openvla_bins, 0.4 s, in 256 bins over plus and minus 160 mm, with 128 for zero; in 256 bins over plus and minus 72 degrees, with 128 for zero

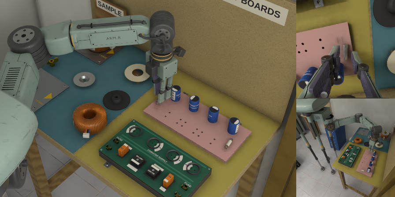R 38 -18 1355, 0 70 71, -62 -56 55, 23. Base. Camera 1008, 0 -70 -71

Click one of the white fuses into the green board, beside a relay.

129 137 138 128 128 128 49 128 128 128
